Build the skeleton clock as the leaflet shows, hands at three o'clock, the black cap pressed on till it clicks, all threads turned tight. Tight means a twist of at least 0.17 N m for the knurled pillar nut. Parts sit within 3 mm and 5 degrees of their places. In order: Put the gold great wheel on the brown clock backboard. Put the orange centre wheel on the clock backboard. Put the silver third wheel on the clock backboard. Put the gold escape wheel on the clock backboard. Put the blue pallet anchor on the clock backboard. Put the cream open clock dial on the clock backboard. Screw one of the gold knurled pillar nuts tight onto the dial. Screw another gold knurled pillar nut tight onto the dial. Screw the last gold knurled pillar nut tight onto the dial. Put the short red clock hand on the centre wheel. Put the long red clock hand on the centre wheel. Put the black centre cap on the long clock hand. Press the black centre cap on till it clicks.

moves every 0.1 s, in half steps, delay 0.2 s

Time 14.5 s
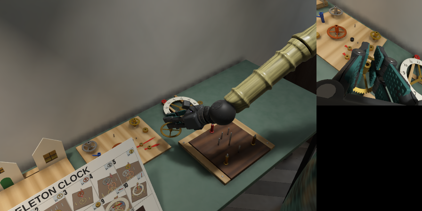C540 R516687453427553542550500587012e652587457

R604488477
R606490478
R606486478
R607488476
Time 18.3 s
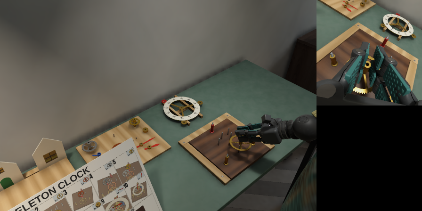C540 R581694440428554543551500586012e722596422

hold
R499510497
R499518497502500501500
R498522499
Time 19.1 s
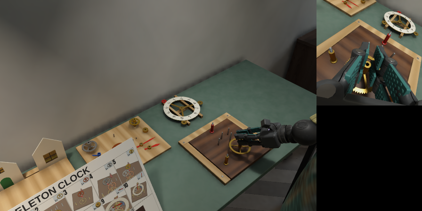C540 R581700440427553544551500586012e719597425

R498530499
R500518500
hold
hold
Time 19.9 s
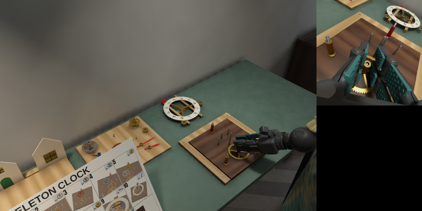C540 R581708440427553544551500586022e714600429

hold
R499496497
R500490500
R500474500
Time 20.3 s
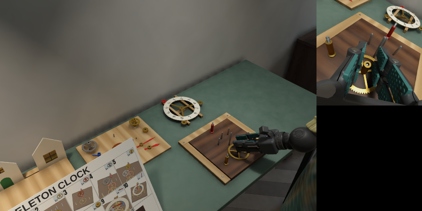C540 R581707440427553544551500586023e714599429

R499452497500500500527
R494426498500494500500e551492451
R484412497500486500500e558498443
R454430500500482500500e506490494
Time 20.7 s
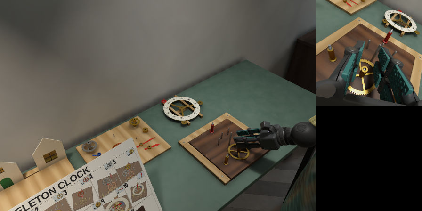C540 R581700440427553543551500586039e718598426

R419460503500480500500e445478554
R394486508500480500500e407476586
R391498507501482498500e394482586
R394500501500482500500e391490576
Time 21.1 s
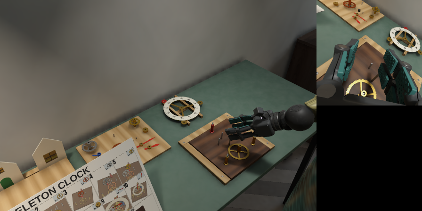C540 R568687441422553533539500592050e719595425

R397502500500482500500
R396504504500482500500
R393504505500482500500
R394506504500482500500
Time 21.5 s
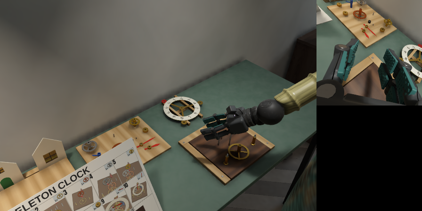C540 R545687442418553522526500597050e695592442

R394506502500482500500
R394504503500482500500
R395504506501482498500
R395504506501482498500
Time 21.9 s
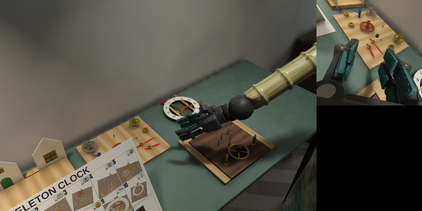C540 R524688442416553511513500599050e671591453

R396504504500482500500
R396504504500482500500
R398504505502482501500
R395504506502482501500
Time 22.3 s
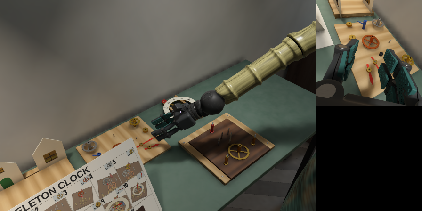C540 R497690444416554498497500600050e648591458

R396506504500482500500
R398504505500482500500
R408508506500484500500
R432524503500490500500
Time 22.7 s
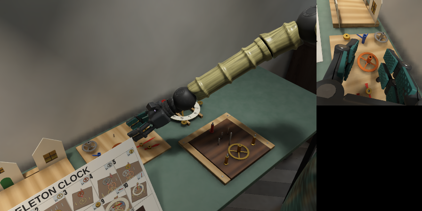C540 R474691445417554486483500599050e626593459

R458538501
R482540503502500501500
R497532503
R502518501
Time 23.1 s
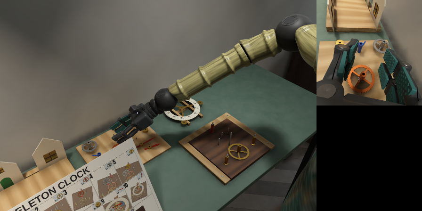C540 R460697445418554480476501597050e610599457

hold
R500500500500500500500
hold
hold
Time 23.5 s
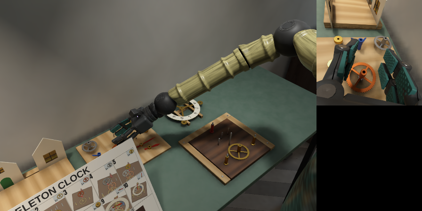C540 R460700445418554480477500597050e609604457

hold
hold
R502512501500498500479
R502524501500496500500
R502530501500496500500e503536497
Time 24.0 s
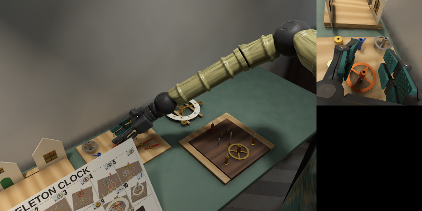C540 R460700445418554480476500597049e609604457

R501528498
R500524500
R500518500
R500510500
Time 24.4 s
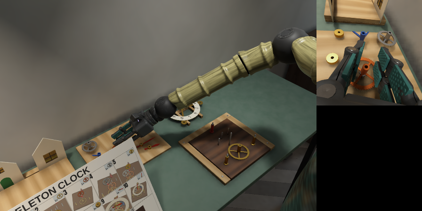C540 R461707446419554478474500597029e610610456

hold
hold
R501500498500500500478
hold
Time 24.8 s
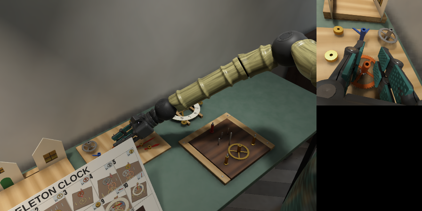C540 R461709446419554478474500597029e610613456

hold
hold
hold
hold
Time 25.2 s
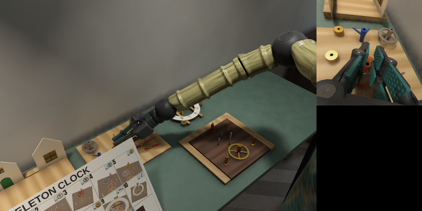C540 R461709446419554478474500597012e610613456

R498482499
R500462500
R509442499
R521432499500502500500
R548446501500516500500
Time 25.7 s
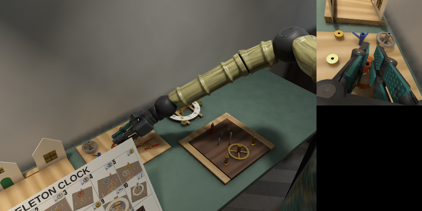C540 R461703446419554478474500597012e610609456

R573466503500528500500
R585480504500534500500
R587486503500536500500
R585486502500538500500
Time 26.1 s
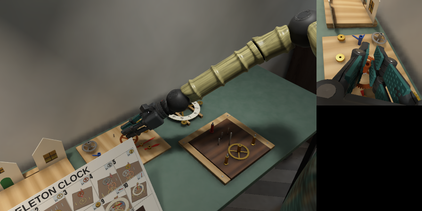C540 R473693446416554491489500599012e620596458

R585486502500538500500
R587486503500536500500e562478497
R588488501500536500500
R585486502500538500500
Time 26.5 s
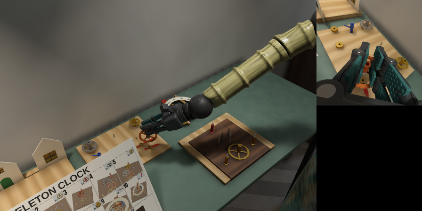C540 R492690447417554515517500598012e636591459

R585488502500538500500
R587488503500538500500
R587488503500538500500
R585488502501536498500
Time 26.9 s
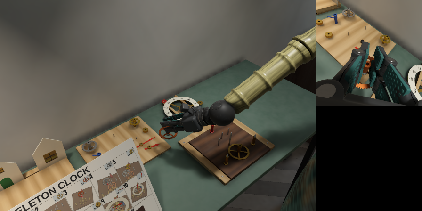C540 R512687448424553537544500590012e650590457

R585488504501536498500
R585488504500538500500
R587488503500540500500
R587486503500538500500
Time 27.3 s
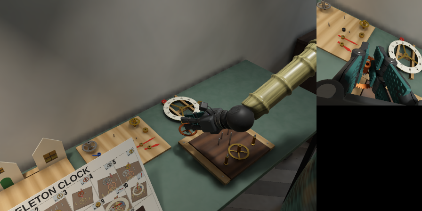C540 R532684448437554556567500574012e663591455

R585486504500538500500
R585486504500538500500
R585488502501538498500
R585490502501538498500
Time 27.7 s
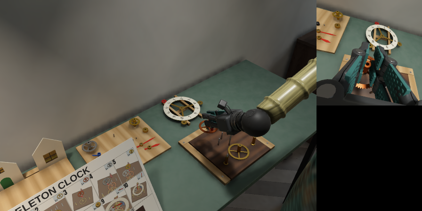C540 R551681449456554571585501553012e673594452

R579494502502534501500
R562512503502524501500
R541530503501514498500
R518534502500508500500
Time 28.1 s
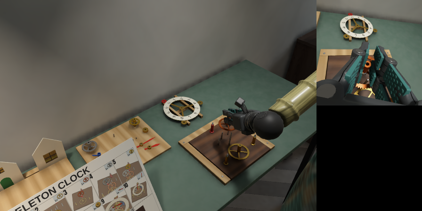C540 R570679449475554580596501529012e682595449

R504530501
R497518501
hold
R501500498
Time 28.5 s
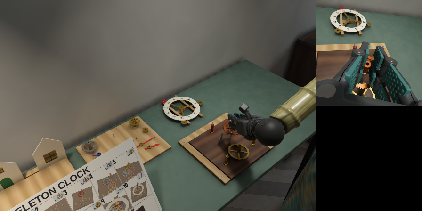C540 R574686450479554582597500525012e683599448

R501500498
hold
hold
R496506501499500497500
R493514502
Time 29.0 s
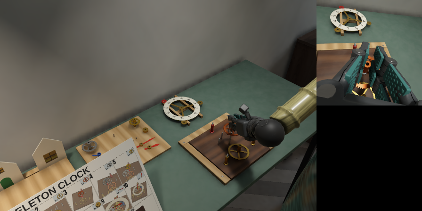C540 R574686450479554582597501525012e682600448

R496516501
R498514499
R500508500
hold
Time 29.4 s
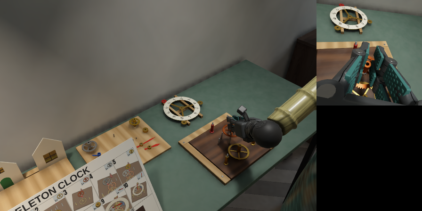C540 R573689450480555581597500525012e680600449

hold
R498492499
R498488499
R500498500
